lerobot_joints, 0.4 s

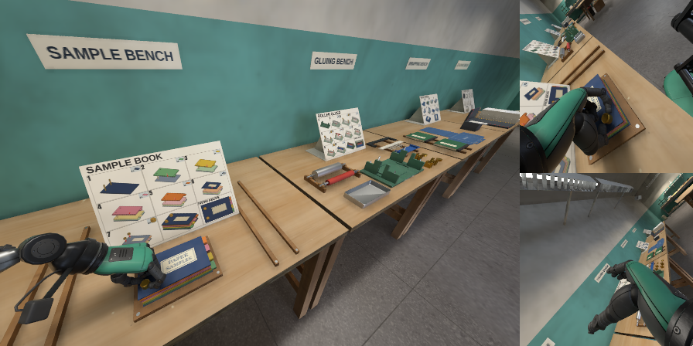R joints 45 78 66 144 81 -104 123, 202 -319 1459, 90 44 8, 41 -89 20, 96, tips 15 -12 123, 21 106 124, 4 106 125, -13 107 122, -28 104 102. L joints 81 84 -95 118 107 -44 -50, 390 244 867, 1 -1 -100, -35 94 -1, 4, tips 6 -33 107, 29 -59 108, 6 -45 69, -10 -41 62, -21 -40 56. Torso joints 262. Base. Camera 139 -9 1337, 85 -9 -53, -10 -100 1
{"right_j1.pos": 45.3, "right_j2.pos": 77.7, "right_j3.pos": 65.6, "right_j4.pos": 143.7, "right_j5.pos": 81.3, "right_j6.pos": -104.0, "right_j7.pos": 122.8, "right_grip.pos": 100, "right_thumb_x.pos": 15.0, "right_thumb_y.pos": -12.0, "right_thumb_z.pos": 123.1, "right_index_x.pos": 21.1, "right_index_y.pos": 105.7, "right_index_z.pos": 124.2, "right_middle_x.pos": 4.0, "right_middle_y.pos": 106.3, "right_middle_z.pos": 125.3, "right_ring_x.pos": -12.5, "right_ring_y.pos": 106.7, "right_ring_z.pos": 121.6, "right_little_x.pos": -28.1, "right_little_y.pos": 104.4, "right_little_z.pos": 102.2, "left_j1.pos": 81.0, "left_j2.pos": 84.3, "left_j3.pos": -95.3, "left_j4.pos": 118.5, "left_j5.pos": 107.5, "left_j6.pos": -43.8, "left_j7.pos": -49.7, "left_grip.pos": 4, "left_thumb_x.pos": 5.7, "left_thumb_y.pos": -33.5, "left_thumb_z.pos": 106.6, "left_index_x.pos": 29.1, "left_index_y.pos": -59.4, "left_index_z.pos": 108.4, "left_middle_x.pos": 6.2, "left_middle_y.pos": -44.6, "left_middle_z.pos": 69.0, "left_ring_x.pos": -9.7, "left_ring_y.pos": -41.5, "left_ring_z.pos": 62.1, "left_little_x.pos": -21.0, "left_little_y.pos": -40.2, "left_little_z.pos": 56.0, "t1.pos": 261.5, "forward.pos": 0.0, "left.pos": 0.0, "turn_left.pos": 0.0}

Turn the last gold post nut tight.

{"right_j1.pos": 45.3, "right_j2.pos": 77.7, "right_j3.pos": 65.6, "right_j4.pos": 143.7, "right_j5.pos": 81.2, "right_j6.pos": -104.0, "right_j7.pos": 122.8, "right_grip.pos": 100, "right_thumb_x.pos": 14.9, "right_thumb_y.pos": -12.0, "right_thumb_z.pos": 123.1, "right_index_x.pos": 21.1, "right_index_y.pos": 105.6, "right_index_z.pos": 124.2, "right_middle_x.pos": 3.9, "right_middle_y.pos": 106.3, "right_middle_z.pos": 125.3, "right_ring_x.pos": -12.6, "right_ring_y.pos": 106.7, "right_ring_z.pos": 121.6, "right_little_x.pos": -28.2, "right_little_y.pos": 104.3, "right_little_z.pos": 102.2, "left_j1.pos": 80.9, "left_j2.pos": 84.2, "left_j3.pos": -95.3, "left_j4.pos": 118.4, "left_j5.pos": 107.5, "left_j6.pos": -43.8, "left_j7.pos": -49.7, "left_grip.pos": 12, "left_thumb_x.pos": 19.1, "left_thumb_y.pos": -28.7, "left_thumb_z.pos": 106.0, "left_index_x.pos": 17.3, "left_index_y.pos": -65.9, "left_index_z.pos": 108.0, "left_middle_x.pos": 6.2, "left_middle_y.pos": -44.6, "left_middle_z.pos": 68.3, "left_ring_x.pos": -9.8, "left_ring_y.pos": -41.4, "left_ring_z.pos": 61.4, "left_little_x.pos": -21.3, "left_little_y.pos": -40.3, "left_little_z.pos": 55.2, "t1.pos": 261.5, "forward.pos": -0.2, "left.pos": 0.0, "turn_left.pos": 0.0}
